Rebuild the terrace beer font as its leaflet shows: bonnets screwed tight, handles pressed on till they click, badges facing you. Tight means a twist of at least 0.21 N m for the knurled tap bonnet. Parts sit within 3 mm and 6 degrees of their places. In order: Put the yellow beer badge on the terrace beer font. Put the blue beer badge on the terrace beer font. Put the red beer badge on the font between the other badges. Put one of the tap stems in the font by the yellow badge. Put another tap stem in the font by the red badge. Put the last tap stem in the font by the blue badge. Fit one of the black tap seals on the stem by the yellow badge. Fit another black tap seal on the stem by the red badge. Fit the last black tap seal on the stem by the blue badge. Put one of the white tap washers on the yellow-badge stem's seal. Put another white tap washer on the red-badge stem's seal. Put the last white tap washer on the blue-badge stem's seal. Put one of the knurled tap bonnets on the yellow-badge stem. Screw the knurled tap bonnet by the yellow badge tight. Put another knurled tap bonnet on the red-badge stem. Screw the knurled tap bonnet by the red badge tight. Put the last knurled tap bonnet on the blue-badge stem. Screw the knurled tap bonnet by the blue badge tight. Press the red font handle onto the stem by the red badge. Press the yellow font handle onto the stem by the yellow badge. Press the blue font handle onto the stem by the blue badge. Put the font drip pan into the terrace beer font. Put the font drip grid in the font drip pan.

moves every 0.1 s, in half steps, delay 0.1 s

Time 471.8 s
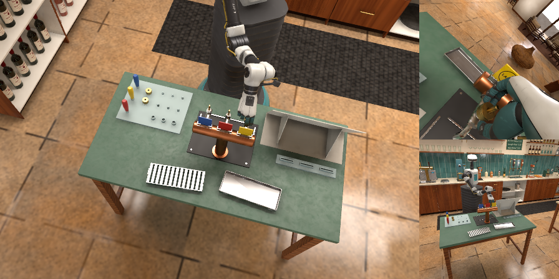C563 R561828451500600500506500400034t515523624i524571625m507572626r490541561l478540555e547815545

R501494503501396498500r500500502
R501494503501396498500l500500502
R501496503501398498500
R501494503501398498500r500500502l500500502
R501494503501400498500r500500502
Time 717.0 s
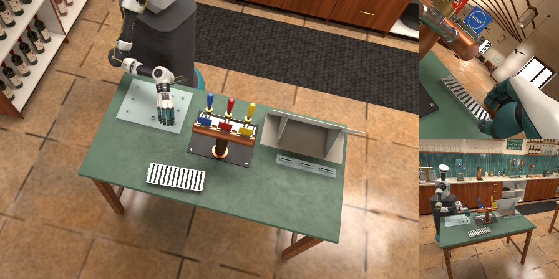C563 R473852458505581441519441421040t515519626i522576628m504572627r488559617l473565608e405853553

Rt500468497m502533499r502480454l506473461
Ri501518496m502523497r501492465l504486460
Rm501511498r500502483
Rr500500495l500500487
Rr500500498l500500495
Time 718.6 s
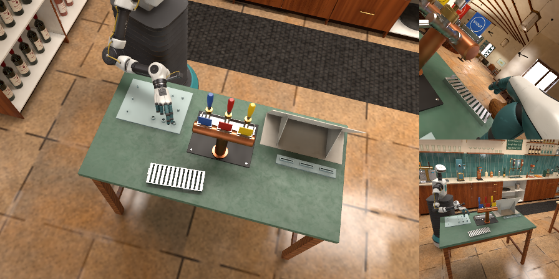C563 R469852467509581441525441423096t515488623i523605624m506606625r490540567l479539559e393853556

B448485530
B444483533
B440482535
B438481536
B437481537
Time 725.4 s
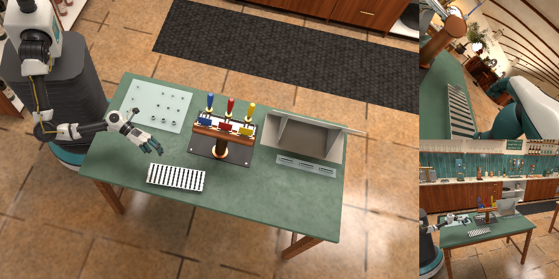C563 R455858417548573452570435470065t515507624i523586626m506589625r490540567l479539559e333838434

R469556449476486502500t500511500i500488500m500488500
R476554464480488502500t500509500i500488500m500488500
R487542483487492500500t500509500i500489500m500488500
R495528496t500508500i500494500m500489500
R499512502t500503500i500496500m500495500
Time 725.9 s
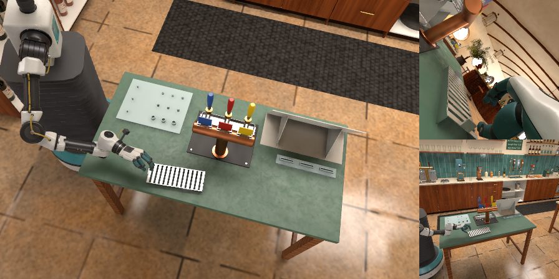C563 R449871406553564445572431489030t515524624i523568626m506571625r490540567l479539559e329835432

Rt500503500m500496500
Rt501504499i500496499m500498499r500500499
Rt501500500i500499500m500499500
Rt500501500i500501500
R499496502499500502500
R502498501
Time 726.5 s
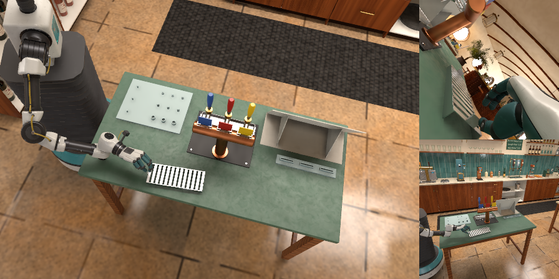C563 R449873406553564445572431489022t515528624i523565625m506566625r490540566l479539559e329836433

R502502501
R499508502
R499508504
R499508502
R499506502
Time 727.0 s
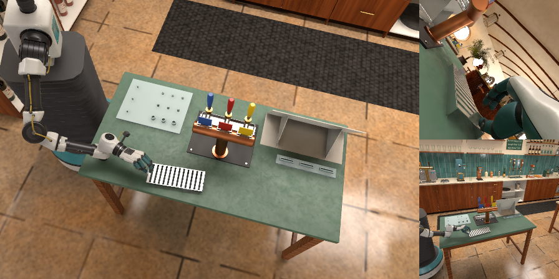C563 R449875406552565445573432489022t515529624i523566625m506566625r490540566l479539559e329839435

R499508502
R499508504
R499508502
R499508502
R499508502
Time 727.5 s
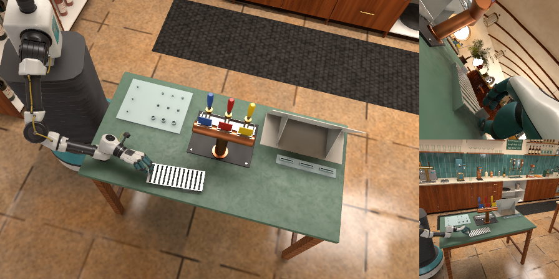C563 R449878406552565445573432489022t515529624i523566625m506566625r490540566l479539559e329841436

R499506502
R499502502
hold
hold
R501496503
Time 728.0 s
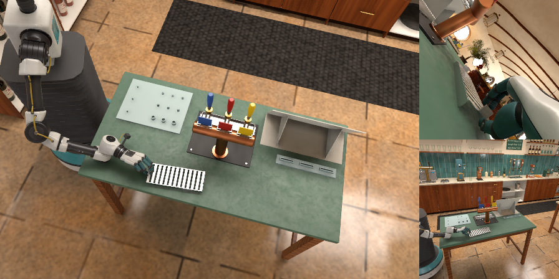C563 R449880406552565445572432489022t515529624i523566625m506566625r490540566l479539559e330842437

hold
R501496503
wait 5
R501494504
hold
hold
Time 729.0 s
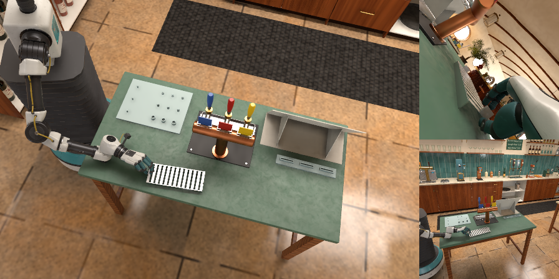C563 R449880406552565445573432489022t515529624i523566625m506566625r490540566l479539559e330843437

hold
Rt500505500i500495500m500495500
hold
Ri500495500m501495500
Rt500499500i500494500m501495500
R499496502i500495500m500495500
Ri500494500m500494500
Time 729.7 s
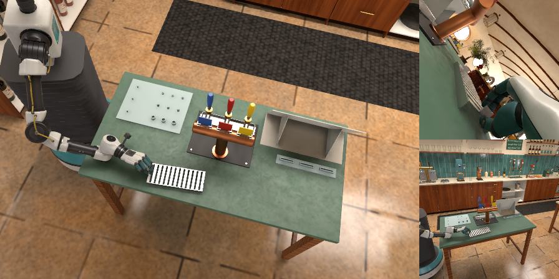C563 R449880406552565445573432489012t515532624i524559626m507559626r490540566l479539559e330843437

Ri500494500m500494500
Ri500494500m500499499
Rt500507499i500498499m499497498
Rt501512497i499497497m499496497r500500497l501500498
Rt502516496i498495497m499494497
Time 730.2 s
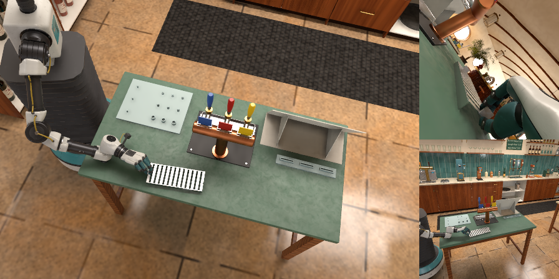C563 R450880406552565445573432489007t515532624i524552626m506555625r490540566l479539559e330843437

Rt502514495m500493496r500500497l501501497
Ri499497499m500491496r500500497l501500497
Rt503514495i499495498m500490495r500500497
Rt503515494i499494497m499489494r500500497l500500498
R499488502t503516494m498489494r500500497l500500498
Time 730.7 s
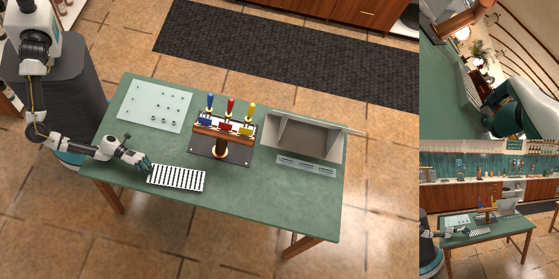C563 R449880406552565445573432489002t514536623i523551624m507555625r490540561l479539555e330843437

R499476502t503517494i499493497m498487494l500500498
R497466501r500501497l500501498
R497466503
R499472502
R499484502t505517494i498494498m499487493r500501499l500501499
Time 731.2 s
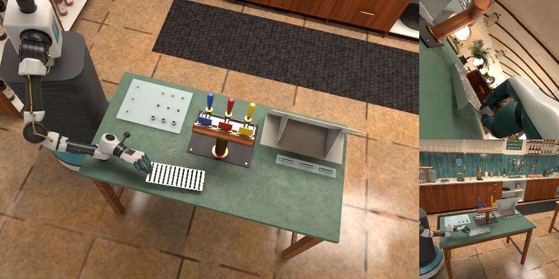C563 R449874406552565445573432489002t513536623i524550624m506555626r490540557l478540552e329838434

R499490502499502497500
R499494504
Rm498486492r500502499l500501499
hold
R499488504
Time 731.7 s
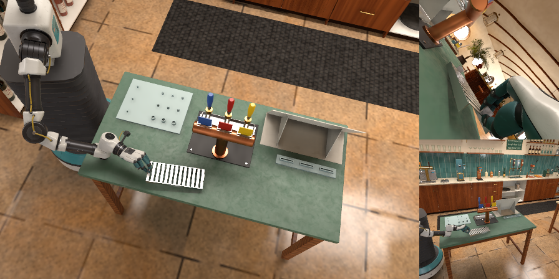C563 R449874406552565444573432489002t513536623i523550624m506555626r490542556l478542551e329838434

R499476504
R499462504501498498500t506518494
R497454508
R496452530501496498500
R495454564501492498500
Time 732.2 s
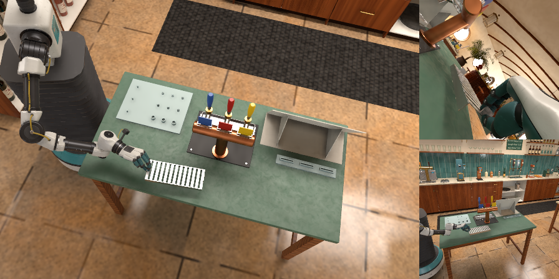C563 R449866407553565445572432489002t513536623i523550624m505555626r490543556l478542551e330826428

R498462592501488498500
R504474605503486499500
R510484607503486497500
R518490608503484497500
R526494608503480497500
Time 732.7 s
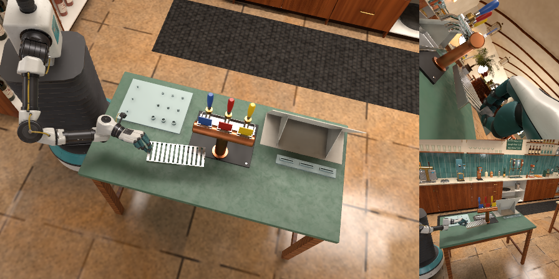C563 R450860431559566453573432496002t513536623i523550624m505555626r490543556l478542551e327839435

R533496607501478496500
R536496605500478494500t507518493
R539494602498478493500
R539488602499476491500
R537478602499474491500
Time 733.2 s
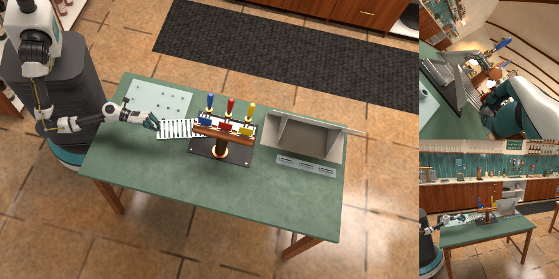C563 R460860459569564465570429509002t514536623i523550624m505555626r490543556l478542551e334865464

R529470593499474491500
R522462584499474491500
R512464563498478493500
R505470542499486496500
R500482523501492498500
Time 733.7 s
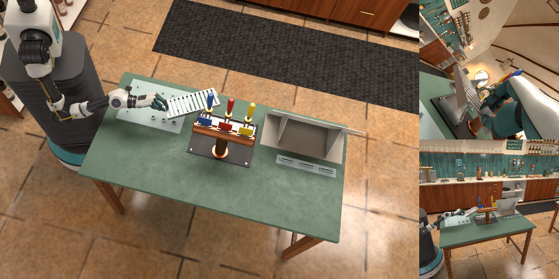C563 R466852480578559480562426524002t514536623i523550624m505555626r490543556l478542551e341872480

R499490510
Rm500486492
hold
hold
hold
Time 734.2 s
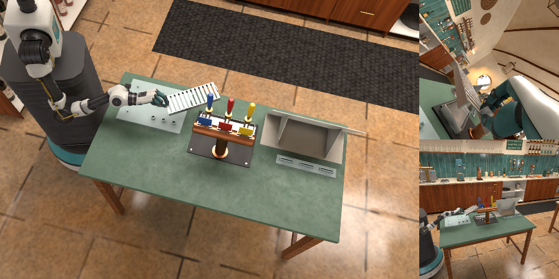C563 R466851482579559482562425525002t514536623i523550624m507554626r490543556l478542551e341872481

hold
B500505496
B500514488
B501525479
B502536471
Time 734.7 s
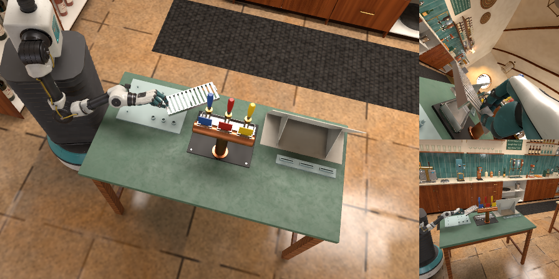C563 R465852481578559480563426523002t514536623i523551624m507554626r490543556l478542551e339872486

B502545464
R498494506501500498500 B503553457
B504559452
Rt506518494m498485491 B504564447
B504567445
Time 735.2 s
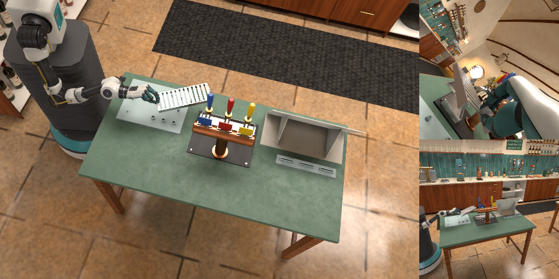C563 R452851488574559469565425514002t514536623i523551624m507554626r490543556l478542551e328872512

B505569443
R501496503 B505570443
B505568445
B504565447
B504559451
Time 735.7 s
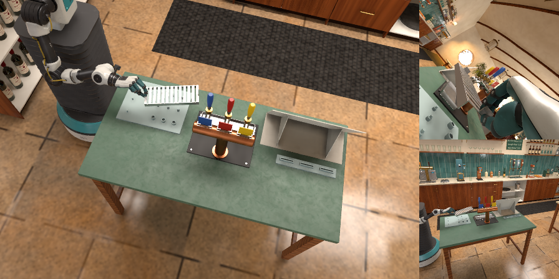C563 R438851498566559454566425500002t515536624i523550624m507554625r490543556l478542551e321872546

B503553456
B502545463
B502537470
B501527478
Ri498495498 B501516486
